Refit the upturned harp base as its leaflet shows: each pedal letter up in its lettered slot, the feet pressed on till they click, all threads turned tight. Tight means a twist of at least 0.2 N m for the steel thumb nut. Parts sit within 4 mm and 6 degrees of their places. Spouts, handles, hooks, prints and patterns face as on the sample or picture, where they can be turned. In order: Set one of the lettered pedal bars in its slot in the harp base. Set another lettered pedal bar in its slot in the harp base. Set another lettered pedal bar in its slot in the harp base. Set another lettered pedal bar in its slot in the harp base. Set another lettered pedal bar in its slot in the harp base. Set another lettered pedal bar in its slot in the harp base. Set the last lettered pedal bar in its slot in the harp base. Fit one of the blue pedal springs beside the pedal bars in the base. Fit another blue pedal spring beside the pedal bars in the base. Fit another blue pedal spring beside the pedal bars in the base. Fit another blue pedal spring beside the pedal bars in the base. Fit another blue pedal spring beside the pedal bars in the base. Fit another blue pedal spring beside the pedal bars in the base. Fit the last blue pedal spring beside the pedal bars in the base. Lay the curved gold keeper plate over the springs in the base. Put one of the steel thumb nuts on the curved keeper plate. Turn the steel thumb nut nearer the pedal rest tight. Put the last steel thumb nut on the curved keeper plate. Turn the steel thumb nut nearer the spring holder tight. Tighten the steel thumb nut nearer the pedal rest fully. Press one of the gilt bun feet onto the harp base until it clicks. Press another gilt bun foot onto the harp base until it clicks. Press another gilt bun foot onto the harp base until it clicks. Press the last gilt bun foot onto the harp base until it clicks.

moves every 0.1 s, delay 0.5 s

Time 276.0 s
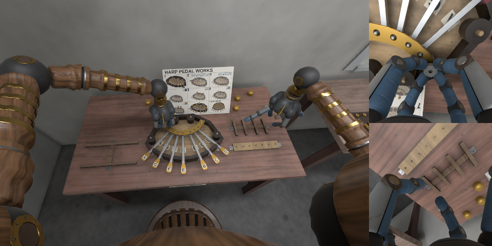C558 R616683372500600500490500599038t500471679i643500660m500528679r354500658e651625273 L473706379500600500442500419022t500520678i520498678m497479678r479502678e392583340 E496558

Rt500496501i502500498m500504502r502500501 Lt499484491i478510487m510524486r523490486
Rt500477507i494500505m500524507r510500508
Rt500448507i480500513m500552507r522500515
Rt500434500i472500516m500569499r530500517 Lt499484491i478511487m511524486r523489486
Rt500447494i475500512m500559494r526500514
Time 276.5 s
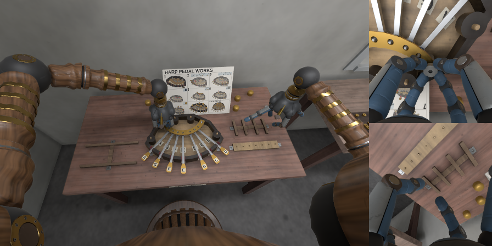C558 R616683372500600500490500599038t500471679i643500660m500528679r354500658e651625273 L473706379500600500434500425022t500521678i520498678m497479678r479502678e392582340 E496558

Rt500467492m500535492r516500507
hold
Lt499484491i477511487m511524486r523489486
hold
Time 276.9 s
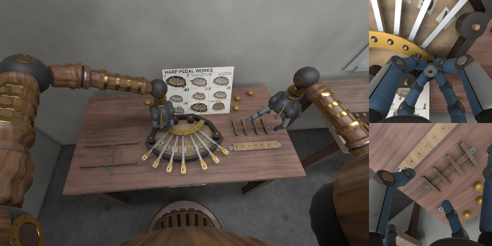C558 R616683372500600500490500599109t500434687i629500671m500563687r369500669e651625273 L473706379500600500434500424022t500521678i520498678m497479678r479502678e392582340 E496558

Rt500501500 Lt499489494i483507491m507517491r517493491
L499499499500501500500t500497499i495502498m502505498r505498498
L499497499500500500500t500501500i501500500m500499500r499500500
L498490499t500501500i501500500m500499500r499500500
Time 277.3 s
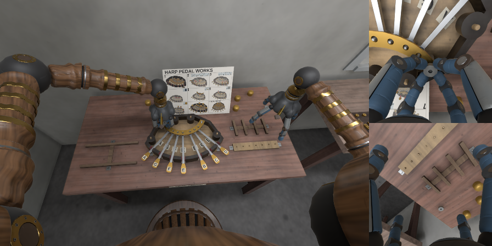C558 R616683372500600500490500599195t500390679i610500679m500609679r390500679e651625273 L473706379500600500435500424022t500520678i521499678m498479678r479501678e392582340 E496558

L495483498500499500500t500501499i502500499m501498499r499499499
L487482495500492500500t500502499i502501499m500498499r498499499
L477486492500486500500t500506500i506501500m501494500r494499500
L466488489500483499500
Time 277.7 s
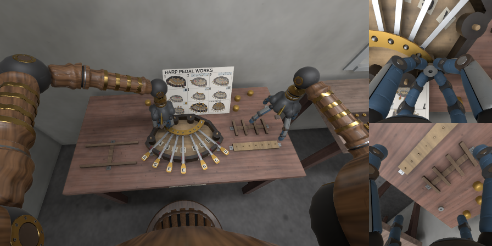C558 R616683372500600501490499599195t500390679i610500679m500609679r390500679e651625273 L473706379500600500435500424023t500522679i521498679m497479679r478502678e392582340 E496558

L457488488500482499500m502496500r496499501
L452489486500484500500i502501500m501498500r498499501e462492475
L451490485500485500500t500501500e462493472
L452491486500484500500
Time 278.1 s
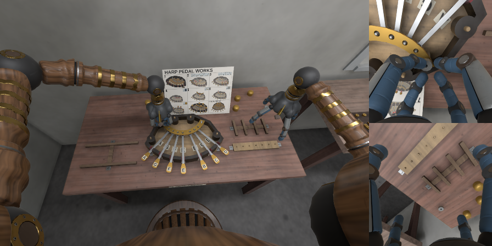C558 R615684372500600500490500599195t500390679i610500679m500610679r390500679e651625273 L469700378499600500442500419028t500524678i524499678m498476678r477501678e388578339 E496558

L454492487500483500500
L456493487499482500500
L457492487499482500500
L457492488500482500500
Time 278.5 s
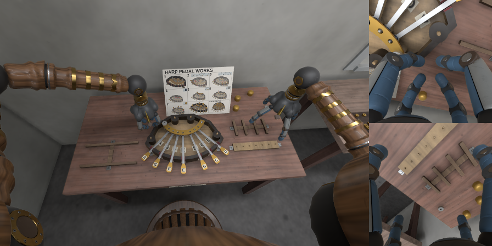C558 R616683372500600501490499599195t500390679i610500679m500610679r390500679e651625273 L451695373500600500464500407037t500528679i528500679m499472678r472500679e373573330 E496558

L457493487500482500500
L457493487499481500500e478497469
L457492488499481500500
L457492487500482500500
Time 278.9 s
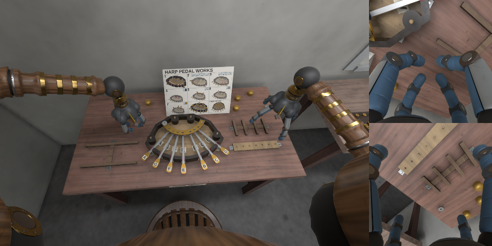C558 R616683372500600501490499599195t500390679i610500679m500610679r390500679e651625274 L431691368501600500490500400038t500529679i529500679m499471678r472500679e358569316 E496558

L457493487500482500500
L458493487500484500500
L461493488500487501500
L469494490500492501500
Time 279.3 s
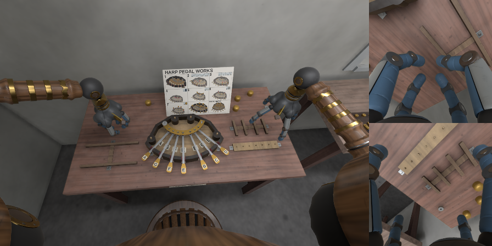C558 R616684372500600500490499599195t500390679i610500679m500610679r390500679e651625274 L413689362501600500519500402038t500529679i529500679m499471678r472500679e347567302 E496558

L480496494500496500500
L490498497
hold
hold
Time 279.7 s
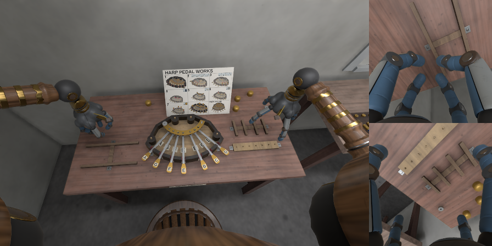C558 R616684372500600501490499599195t500390679i610500679m500610679r390500679e651625274 L394686357501600500543500410038t500529679i529500679m499471678r472500679e339563287 E496558

hold
hold
hold
L501499498
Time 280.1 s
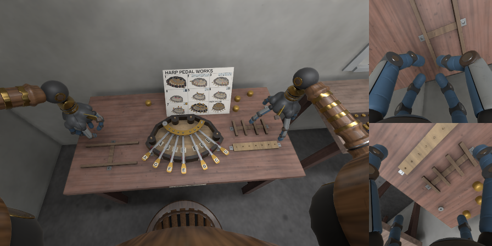C558 R616684372500600501490499599195t500390679i610500679m500610679r390500679e652625274 L386685355501600501548500412038t500529679i529500679m499471678r472500679e336561280 E496558

hold
hold
hold
R500501499 L500502499
R500507499e499507503 L500507499e501509503
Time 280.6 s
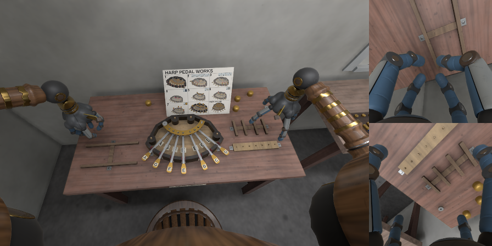C558 R616684372500600501490499599195t500390679i610500679m500610679r390500679e651625274 L387685355501600500548500412038t500529679i529500679m499471678r472500679e336561281 E496558

R500514499e500515503 L500514499e501516503
R500521499e499521503 L500520499e501522503
R500525499e498523502 L500525500e501525504
R500524499e498522502 L500525499e501525504
R500520499e499521502 L500521499e501523503
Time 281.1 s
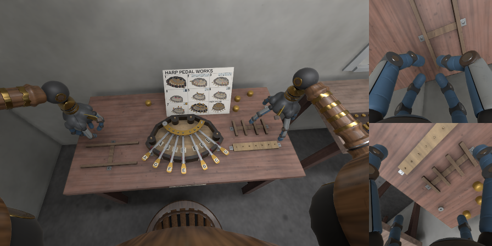C558 R616685372500600501490499599195t500390679i610500679m500610679r390500679e651625274 L387685355501600500548500412038t500529679i529500679m499471678r472500679e336561281 E496558

R500518499e500520502 L500518499e501521502
R500518498e500520503 L500518499e501521502
R500519499e500520503 L500519499e501521502
R500521499e499521503 L500520499e501522503
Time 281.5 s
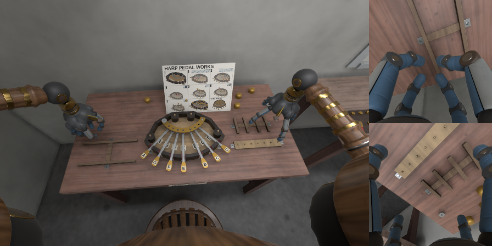C558 R616686372500600500490500599195t500390679i610500679m500610679r390500679e651625274 L387687355501600500548500412038t500529679i529500679m499471678r472500679e336560281 E496558

R500521499e499521502 L501520499e501522503
R500519499e500520502 L501519499e501522502
R500515499e501518503 L500515499e500519501
R500508499e501513504 L500509499e500513501
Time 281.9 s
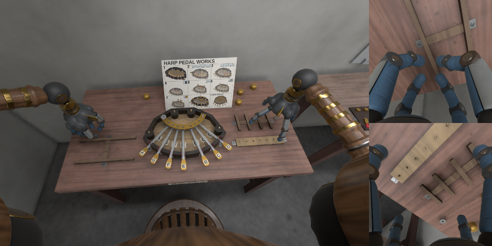C558 R616686372500600500490500599195t500390679i610500679m500610679r390500679e651625274 L387686355501600500548500412038t500529679i529500679m499471678r472500679e336560281 E496558

R500502499 L500502499e501507502
hold
hold
hold
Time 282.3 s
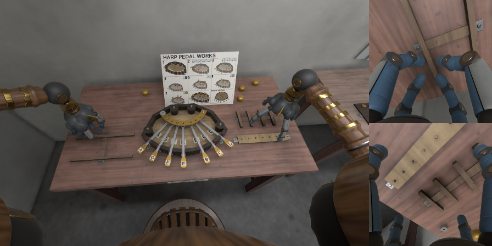C558 R616686372500600501490499599195t500390679i610500679m500610679r390500679e651625274 L387686355501600500548500412038t500529679i529500679m499471678r472500679e336560281 E496558

hold
R501500502t500505500i495500500m500495500r505500500
R503500504t500511500i490500500m500489500r511500500
R503500505500499500500t500512500i489500500m500488500r512500500
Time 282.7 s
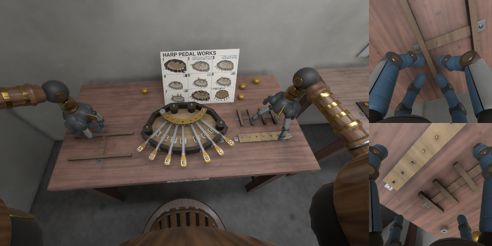C558 R616684372500600501490499599195t500390679i610500679m500610679r390500679e651625274 L387685355500600500548500412038t500529679i529500679m499471678r472500679e336561281 E496558

R503500506t500509500i490500500m500489500r511500500
R504500507500499500500t500506500i490500500m500488500r511500500
R504500508500499500500t500505500i490500500m500488500r511500500
R505500510500497500500t500505500i490500500m500488500r511500500
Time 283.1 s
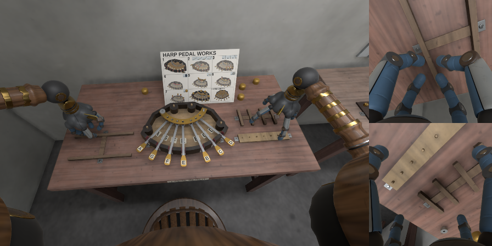C558 R616685373500600500490500599193t500393679i606500679m500606679r393500679e651625274 L387685355501600500548500412038t500529679i529500679m499471678r472500679e336561281 E496558

R507501513501496500500t500507500i490500500m500488500r511500500
R508501515501496500500t500508500i490500500m500488500r511500500
R508501515500496500500t500508500i490500500m500488500r512500500
R508500515500496499500t500509500i489500500m500488500r512500500
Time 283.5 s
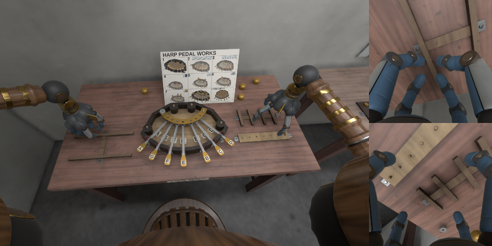C558 R618685376500600500488500599165t500406679i593500679m500591679r409500679e651624277 L387685355501600500548500412038t500529679i529500679m499471678r472500679e336561281 E496558

R507500515501496499500t500509500i489500500m500488500r512500500
R508500515501495500500t500509500i489500500m500488500r512500500
R508501516501495500500t500509500i488500500m500488500r512500500
R508501516500495500500t500509500i488500500m500488500r512500500e499490517
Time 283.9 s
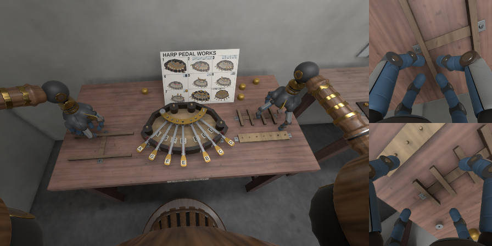C558 R621685382499600500483500598142t500414679i580500679m500576679r422500679e651622281 L387685355501600500548500412038t500529679i529500679m499471678r472500679e336561281 E496558

R508501516500495500500t500511500i487500500m500488500r512500500
R509500517501496500500t500512500i487500500m500488500r512500500
R508500516501496500500t500512500i487500500m500488500r513500500
R508500516501496499500t500513500i487500500m500487500r513500500
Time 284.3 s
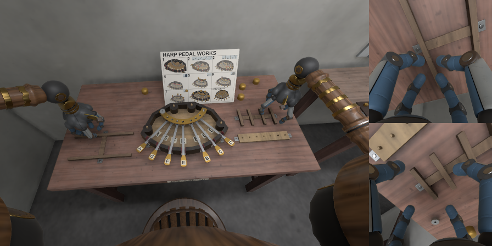C558 R625686390500600500476500597117t500426679i567500679m500562679r436500679e651619287 L387685355501600500548500412038t500529679i529500679m499471678r472500679e336561281 E496558

R508500517501497499500t500513500i486500500m500487500r513500500
R508501517500497500500t500513500i486500500m500489500r512500500
R508501516500496500500t500513499i492500499m500494499r506500499
R508501516501496499500t500513499i493500499m500496499r505500499
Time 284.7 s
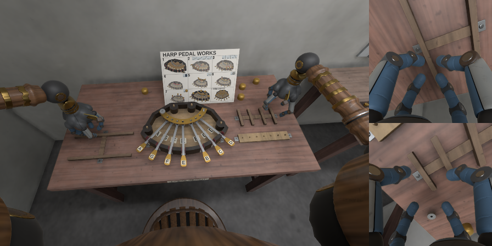C558 R628687397499600500469500595089t500439679i552500679m500548679r451500679e650616294 L387685355501600500548500412038t500529679i529500679m499471678r472500679e336561280 E496558

R509500516501497499500t500503500i497500499
R508500516501497500500t500506497i486500495m500487495r514500495e493491519
R508501516501496500500t500501500i498500500m500499500r501500500e493490519
R508502515501496500500t500503501
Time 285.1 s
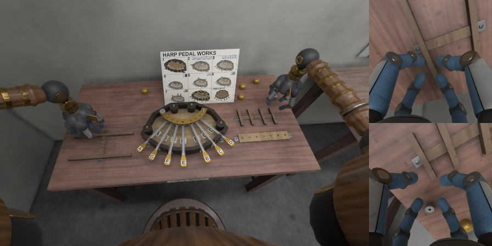C558 R632687405499600499464500593058t500456679i536500680m500533679r465500679e648613301 L387685355501600500548500412038t500529679i529500679m499471678r472500679e336561280 E496558

R507501515500496500500
R507501514500496499500t500503500
R506501514501495499500t500509496i487500494m500487494r513500494
R507502513501495500500t500502500i501500500m500501501r499500501
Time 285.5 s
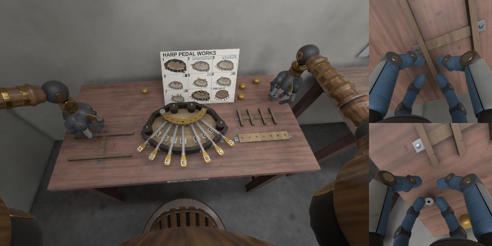C558 R635688413500600500459500591041t500465677i527500677m500526677r474500677e645610308 L387685355501600500548500412038t500529679i529500679m499471678r472500679e336561280 E496558

R507502512500495500500
R504502509500496499500r493500503
R503502506501497499500
R502503503501498500500
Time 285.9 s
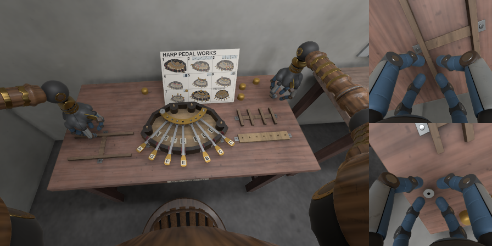C558 R639689419500600500453500588042t500468679i530500679m500530678r470500678e642607315 L387685355501600500548500412038t500529679i529500679m499471678r472500679e336561280 E496558

R501503501501498500500
R501503501
R501503501500499500500
R500501500500499500500
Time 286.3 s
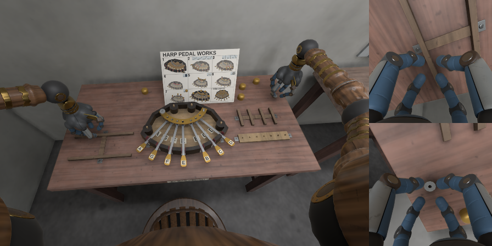C558 R641690425500600499447500584041t500469679i530500678m500530679r470500679e637605321 L387685355501600500548500412038t500529679i529500679m499471678r472500679e336561280 E496558

hold
hold
hold
hold
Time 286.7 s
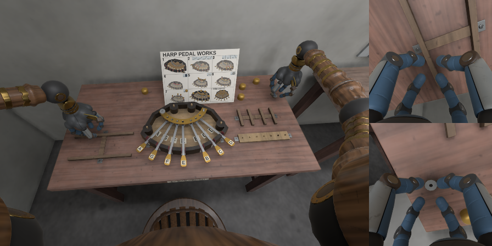C558 R642692426500600500444500583042t500469679i531500678m500530679r469500679e636605322 L387685355501600500548500412038t500529679i529500679m499471678r472500679e336561280 E496558

R499503497
R498507496500500499500
R498510497
R499512498
R500512498
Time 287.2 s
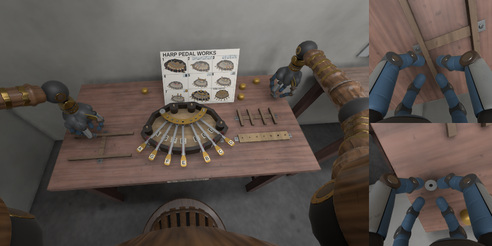C558 R642692426500600500444500583042t500469679i531500678m500530679r469500679e636605322 L387685355501600500548500412038t500529679i529500679m499471678r472500679e336561280 E496558

R500509499
R500504499
hold
Rt500503500i498500500m500497500r502500500
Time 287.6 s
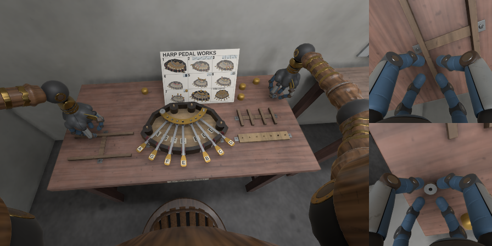C558 R641696425500600500444500583042t500469679i531500678m500530679r469500679e635606322 L387685355501600500548500412038t500529679i529500679m499471678r472500679e336561280 E496558

Rt500505500i496500500m500495500r505500500
Rt500505500m500494500
Rt500505500i496500500m500495500r505500500
Rt500505500i496500500m500495500r505500500
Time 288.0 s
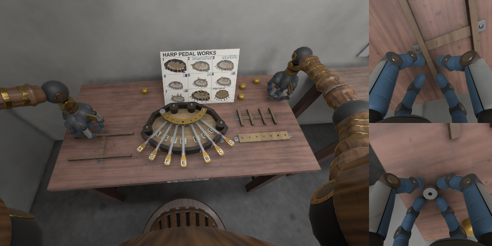C558 R641700425500600500444500583042t500469679i531500678m500530679r469500679e634608323 L387685355501600500548500412038t500529679i529500679m499471678r472500679e336561280 E496558

Rt500505500i496500500m500495500r505500500
Rt500505500i495500500m500495500r505500500
Rt500500499m500499500r505500500
Ri495500500r501500499
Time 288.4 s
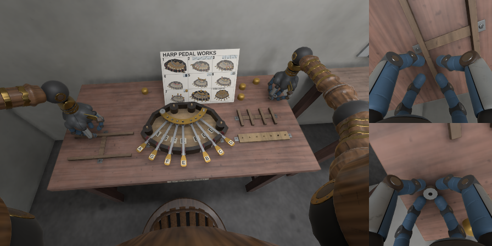C558 R641700425500600500444500583032t500474679i527500679m500526679r473500679e634608322 L387685355501600500548500412038t500529679i529500679m499471678r472500679e336561280 E496558

Rt500505498i496500498m500494497r505500497
Rt500509497i492500496m500489495r509500495
Rt500511496i489500494m501485493r513500494
Ri489500494
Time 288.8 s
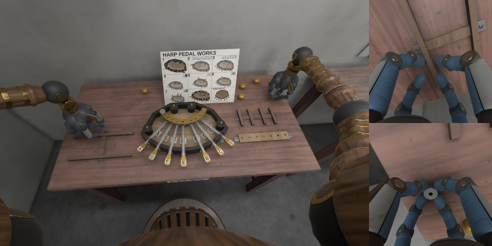C558 R641699425500600500444500583025t500478680i523500679m500523680r477500680e634608323 L387685355501600500548500412038t500529679i529500679m499471678r472500679e336561280 E496558

Ri489499494r512501494
hold
hold
R499492498500499500500
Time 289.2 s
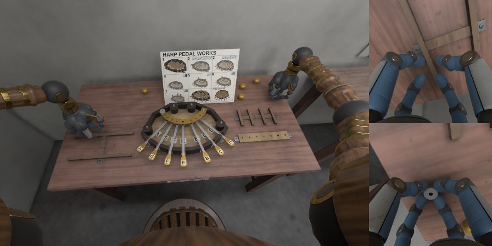C558 R641700425500600500444500583023t500479679i522500679m499522679r479500679e634608322 L387685355501600500548500412038t500529679i529500679m499471678r472500679e336561280 E496558

R495484497500496500500e504492501
R483480494500487500500e508492496
R469481488500477500500e510497492
R458483483500472500500e510500490
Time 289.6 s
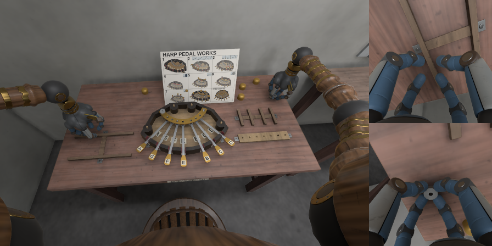C558 R641700425500600500444500583022t500480679i521501678m499522679r479500679e634608322 L387685355501600500548500412038t500529679i529500679m499471678r472500679e336561280 E496558

R453484483500473501500e507500492
R451486482499475501500e503501496
R451488482499475501500e501500499
R451489482499472501500e499498502
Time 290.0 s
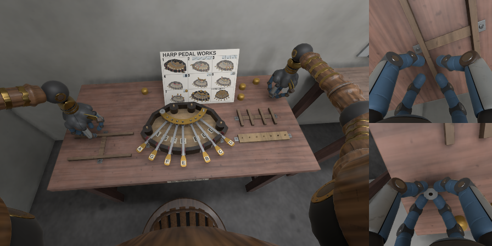C558 R636694423501600500433500574022t500480679i521501678m499522679r479500679e637606320 L387685355501600500548500412038t500529679i529500679m499471678r472500679e336561280 E496558

R451488482499469501500e498496504
R451488481499467501500e497495507
R452488481499467500500i490498495r512502494e496494509
R452488482499467500500e494493512
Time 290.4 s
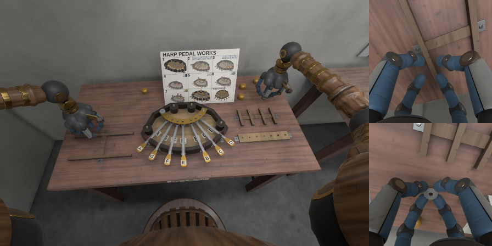C558 R616687416501600501409501542022t500480679i521501678m499522679r479500679e642606315 L387684355501600500548500412038t500529679i529500679m499471678r472500679e336560280 E496558

R451488483499467501500e493491514
R451488482499467501500
R452488482500467501500
R452489482500467501500
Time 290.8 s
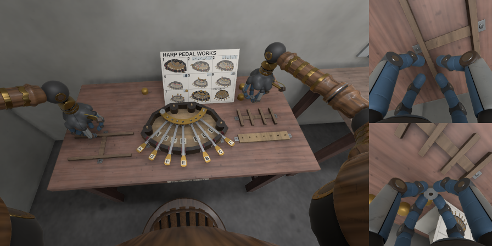C558 R595683408501600500400501496022t500480679i521500678m500521679r479500679e643605315 L387685355501600500548500412038t500529679i529500679m499471678r472500679e336561280 E496558

R453488482499468501500
R453488482499471501500e483490522
R452488482500474501500e481490522
R452489482500475500500e478494522
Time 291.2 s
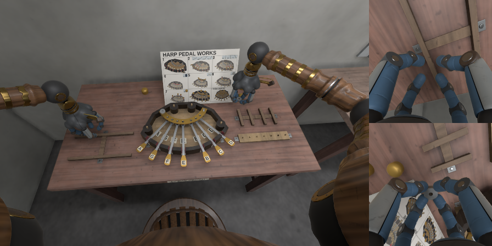C558 R574678401501600500415501448022t500480679i521500678m500521679r479500679e641601319 L387685355501600500548500412038t500529679i529500679m499471678r472500679e336561280 E496558

R453490482500475500500m499487493r511501494e476494523
R456493483499474501500e476493522
R462495485499474501500
R475502489500481501500
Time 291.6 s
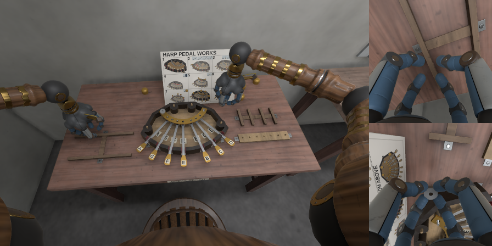C558 R553673393500600500447500415022t500480679i521500678m500521679r479500679e635597327 L387685355501600500548500412038t500529679i529500679m499471678r472500679e336560280 E496558

R488507494500490501500
R497506498
R500502499
hold
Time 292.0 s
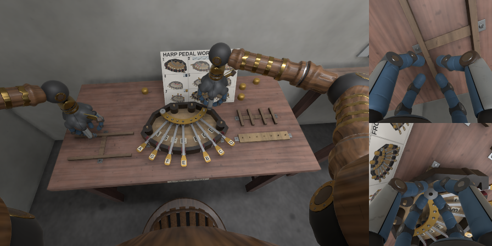C558 R533670386500600500484500401022t500480679i521500678m500521679r480500678e626594336 L387685355501600500548500412038t500529679i529500679m499471678r472500679e336561280 E496558

hold
hold
hold
R502499499
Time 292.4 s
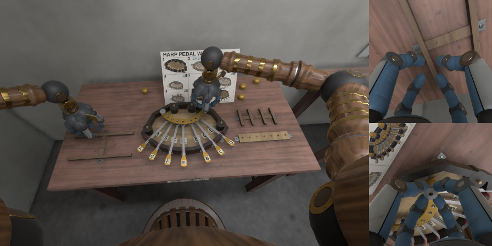C558 R527672384500600500498500400022t500480679i521500678m500521679r479500678e622594339 L387685355501600500548500412038t500529679i529500679m499471678r472500679e336560280 E496558

R503499500
hold
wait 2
R501501497
R501503496
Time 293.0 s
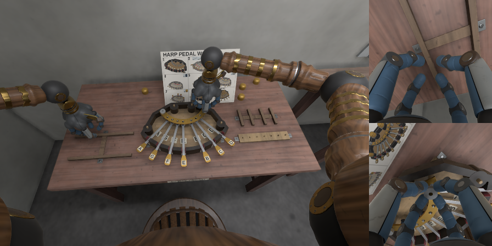C558 R527672384500600500498500400022t500480679i521500678m500521679r479500678e622595339 L387685355501600500548500412038t500529679i529500679m499471678r472500679e336561280 E496558

R502504497
R502504499
R501504499
R501504499
R501504499
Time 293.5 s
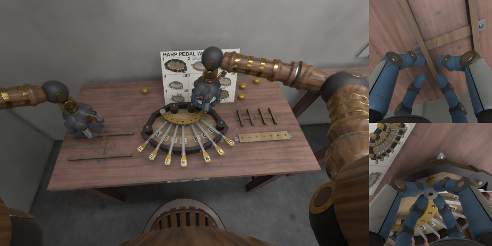C558 R527672384500600500498500400022t500480679i521500678m500521679r479500678e622595339 L387685355501600500548500412038t500529679i529500679m499471678r472500679e336561280 E496558

R501503499
hold
R502501499
L501499499
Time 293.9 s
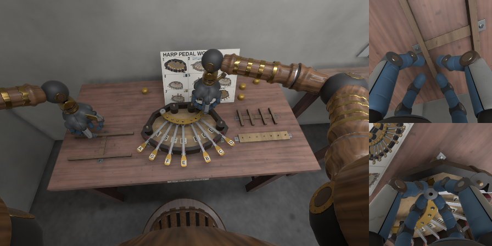C558 R527674383500600500498500400022t500480679i521500678m500521679r479500678e622596339 L387685355501600500548500412038t500529679i529500679m499471678r472500679e336561280 E496558

hold
R501501499500501500500t500509495i489499494
R501501499500510500500i488499494m500486493r512501494
R502501499500522500500
R502501499500536500500
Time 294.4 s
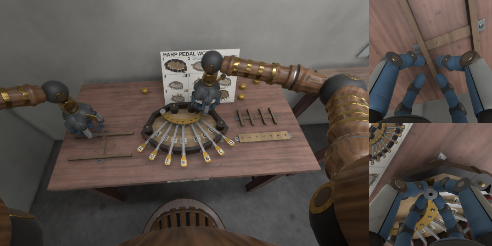C558 R528675383500600500498500400022t500480679i521500678m499521679r479500678e622597339 L387685355501600500548500412038t500529679i529500679m499471678r472500679e336561280 E496558

R501501499500546500500e496516496
R501501499500549500500
R501501499500550500500
R501501499500550499500
R501501499500550499500
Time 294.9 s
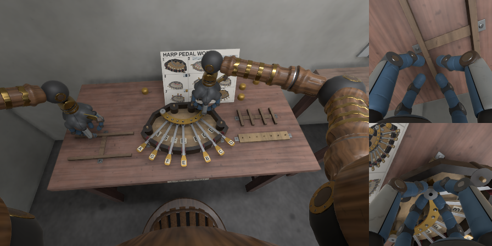C558 R527675383500600500482500402022t500480679i521500678m499521679r479500678e622599338 L387685355501600500548500412038t500529679i529500679m499471678r472500679e336561280 E496558

R501501499500550500500e492521493
R501501499500550500500
R501501499500551500500
R501501499500552500500e489523491
